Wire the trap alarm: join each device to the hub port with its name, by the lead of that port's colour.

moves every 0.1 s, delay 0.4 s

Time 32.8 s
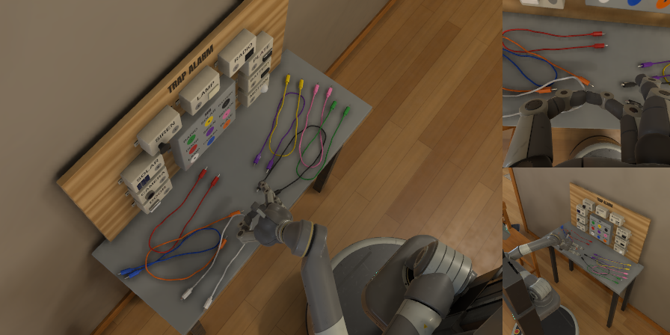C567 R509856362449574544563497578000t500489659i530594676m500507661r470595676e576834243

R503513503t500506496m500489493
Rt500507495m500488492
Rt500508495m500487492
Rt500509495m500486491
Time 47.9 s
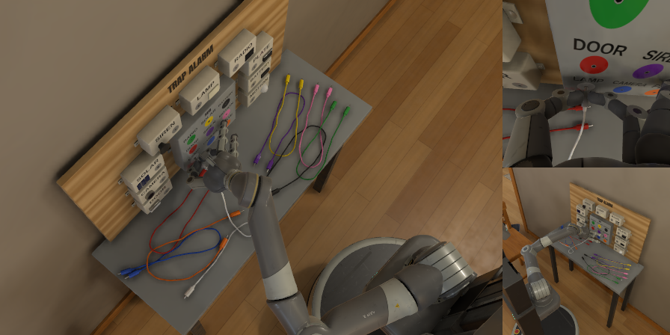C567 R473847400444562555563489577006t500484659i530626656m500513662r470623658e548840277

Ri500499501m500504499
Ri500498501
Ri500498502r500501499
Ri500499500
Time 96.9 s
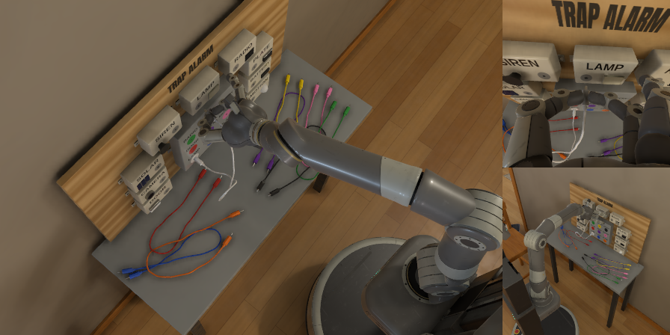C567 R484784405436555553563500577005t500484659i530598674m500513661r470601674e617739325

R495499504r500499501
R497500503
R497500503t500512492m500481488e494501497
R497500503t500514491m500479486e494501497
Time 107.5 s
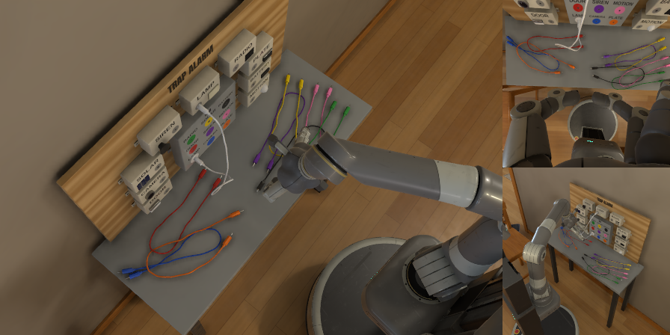C567 R527793367473594522564500577019t500478658i530625657m500520660r470625657e641738329

R498528490494503492500
R497528489494504492500
R498528488495504492500
R498527488495504493500e472504483
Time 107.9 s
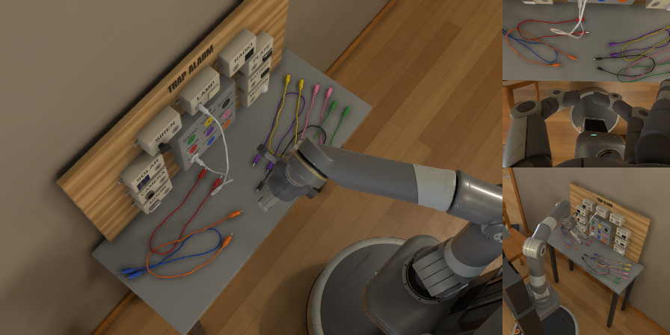C567 R526804363484597516565499576019t500478658i530625657m500520660r470625657e632738327

R499526488495504493500e471506479
R498524487495504493500e471507478
R498523488496505494500e472509478
R498521488496506495500e474510476
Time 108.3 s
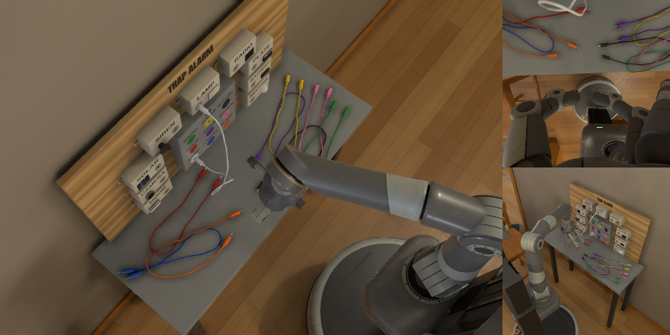C567 R525816359497600508569496572019t500478658i530625657m500520660r470625657e620738321

R497519488497506496500e475512475
R496518489498505497500e476513475
R496516489498505498500e477514474
R495513489499505499500e479515473
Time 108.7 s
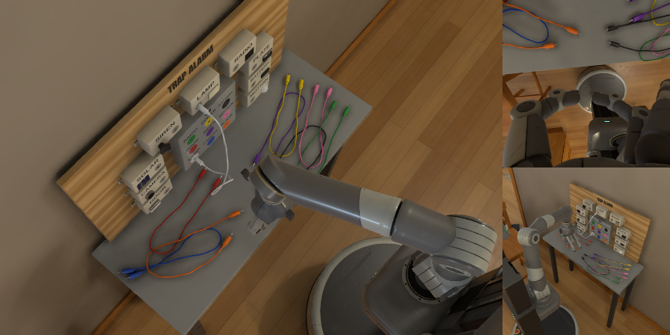C567 R524827353507600501573494568019t500478658i530625657m500520660r470625657e608741311

R493511490499505499500e481516474
R493509490500504500500e482517474
R492507491500504501500e485517474
R492505490500503502500e487517475
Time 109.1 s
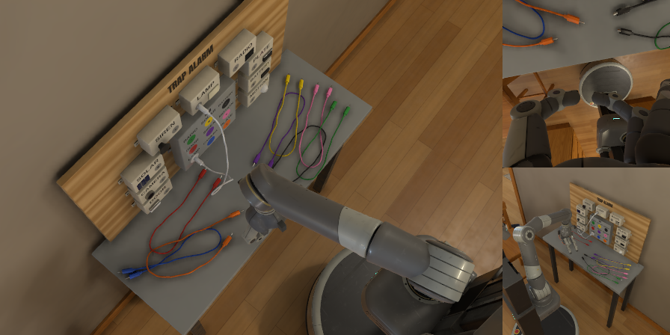C567 R523835348512599496579493561019t500478658i530625657m500520660r470625657e597747300

R491504491501502503500e489517476
R491503491502502503500e491517477
R491502491502502503500e492517479
R491501492501502503500e493516481
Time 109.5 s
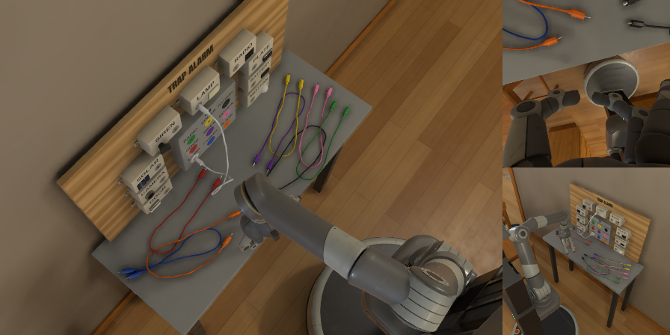C567 R520840343512599495583493556019t500478658i530625657m500520660r470625657e589755288

R492499492501501503500e494515483
R493499493501500503500e496513484
R493499494502500503500e497512486
R494499494501500503500e498510488
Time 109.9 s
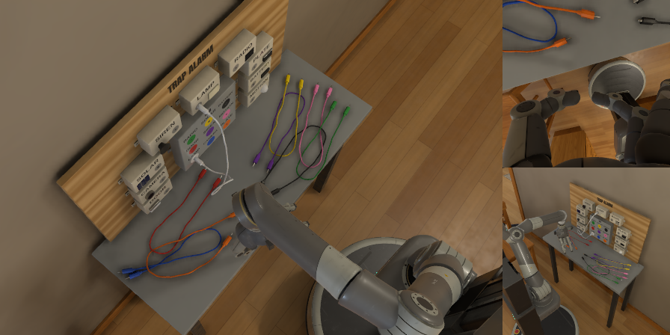C567 R516841339508600497585495553019t500478658i530625657m500520660r470625657e585762278

R495499495501500502500e499509491
R496499497501501502500e499507493
R497499497e499504495
Re500502498
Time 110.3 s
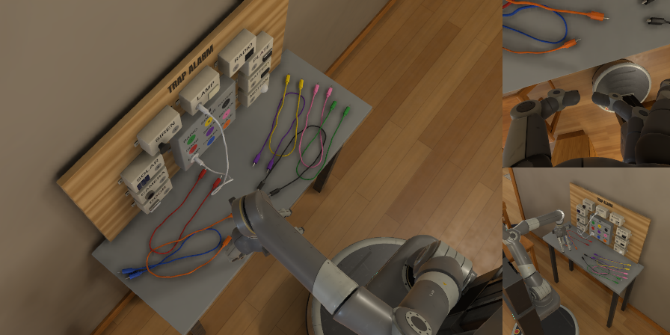C567 R512841336503600499585498552019t500478658i530625657m500520660r470625657e584768271

hold
hold
hold
hold
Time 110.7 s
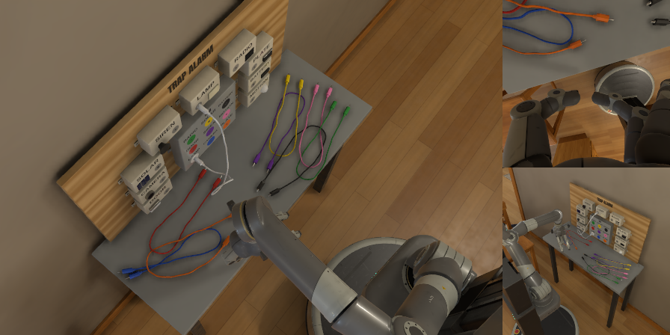C567 R510840334500600500586500551019t500478658i530625657m500520660r470625657e583771268

R492507507500501500500
R483515514500502500500
R475523522500504500500
R470527525500505501500
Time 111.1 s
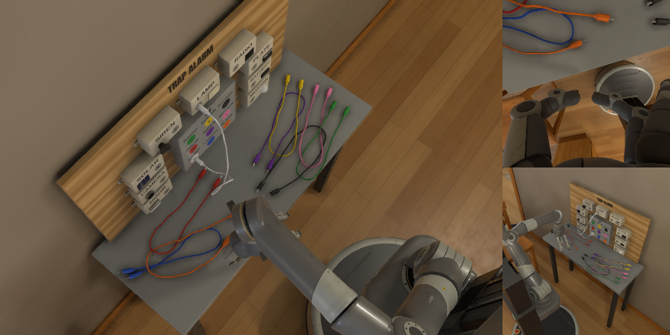C567 R510840334500600500586500551019t500478658i530625657m500520660r470625657e583771268

R469528526500505501500
R471526525500504501500
R477521520500503501500
R483516514500503501500
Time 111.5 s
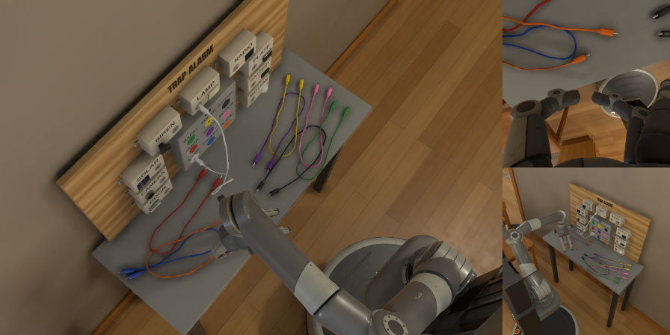C567 R502847341501600500588499548019t500478658i530625657m500520660r470625657e575776271

R491508507
hold
hold
hold
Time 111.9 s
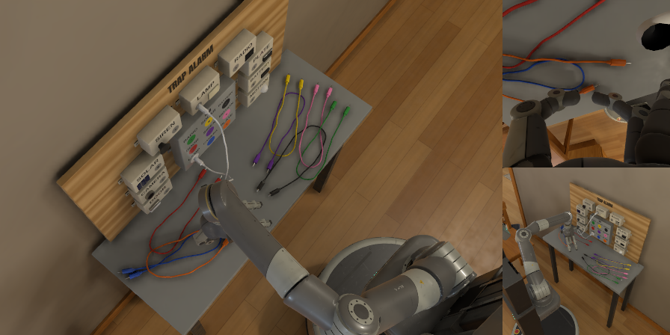C567 R490858350501600499590499543019t500478658i530625657m500520660r470625657e561785281

hold
R500506500
R500513500501500500500
R500518500e495513493
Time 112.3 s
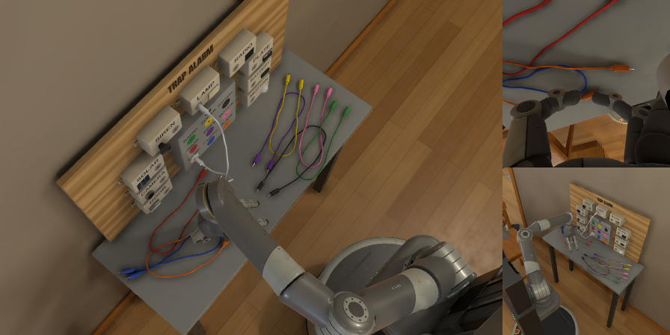C567 R489859351500600500591500542019t500478658i530625657m500520660r470625657e559787282

R500519500
R499516500
R500512500
R501506500
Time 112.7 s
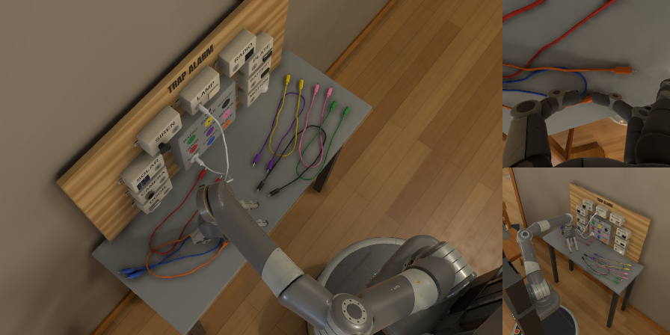C567 R489863351500600500591500542019t500478658i530625657m500520660r470625657e558788281

hold
hold
Rt500501500
hold
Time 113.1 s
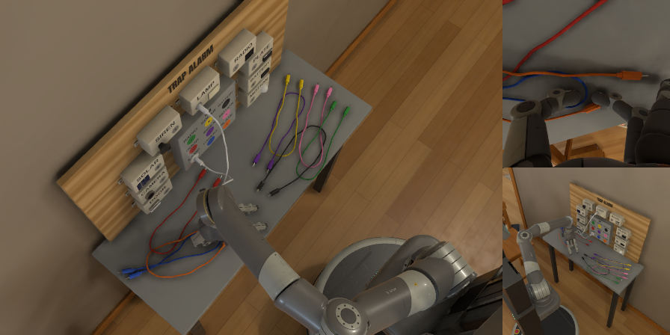C567 R488870351500600500591500542019t500478658i530625657m500520660r470625657e556793280

hold
Rt500503500m500497500
Rt500505500m500495500
Rm500495500
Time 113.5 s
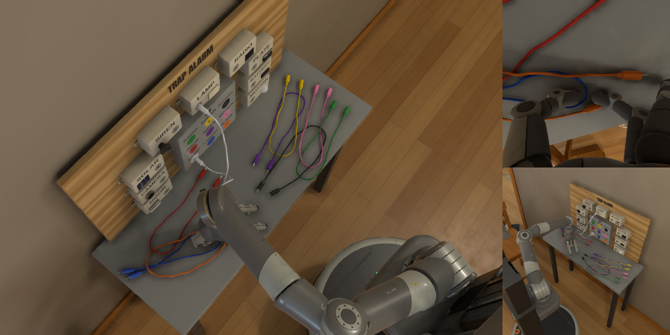C567 R488870351500600500591500542018t500478658i530625657m500520660r470625657e557793280

Rt500504500m500495500
Rt500503500m500495500
Rt500503500m500495500
Rt500504500m500495500
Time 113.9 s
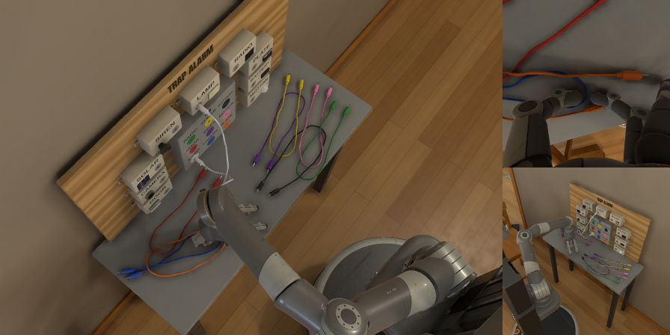C567 R489870351500600500591500542012t500481658i530625657m500516660r470625657e557793280

Rt500504500m500495500
Rt500504500
Rt500504500m500495500
Rt500505500m500495500
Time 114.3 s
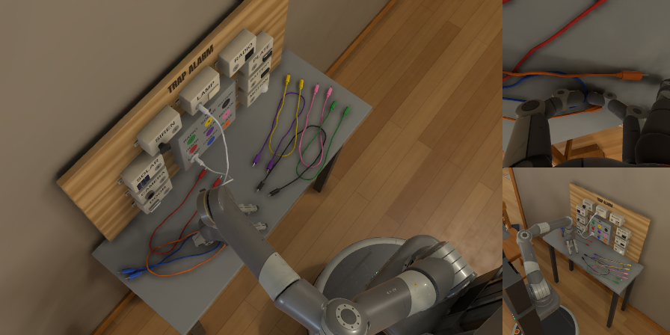C567 R488870351500600500591500542003t500485658i530625657m500510660r470625657e556793280

hold
Rt500502498m500496498
Rt500505496i500496503m500491494r500496503
Rt500508494i500493506m500486491r500493506
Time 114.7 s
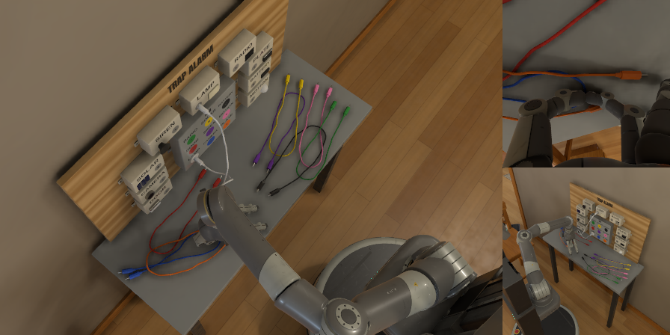C567 R489869351500600501591500542000t500488659i530625657m500507661r470625657e557793280

Rt500510494i500493506m500484490r500493506
Ri500492506r500492506
Ri500492506r500492506
R499501500500500501500i500492506r500492506
Ri500492505r500492506
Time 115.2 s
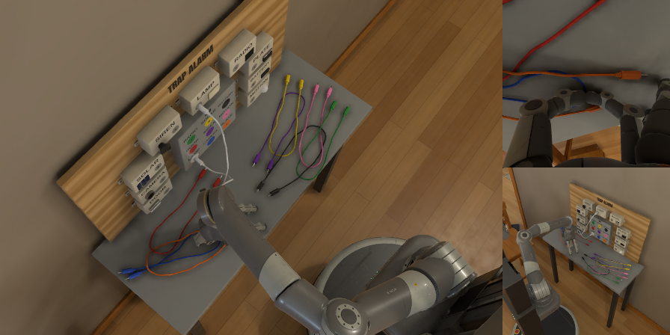C567 R489869351500600501591500542000t500488659i530621660m500507661r470621660e557793280

Ri500492505
Ri500492505r500492505
R500494499i500492505r500492505
R500483499i500492505r500492505
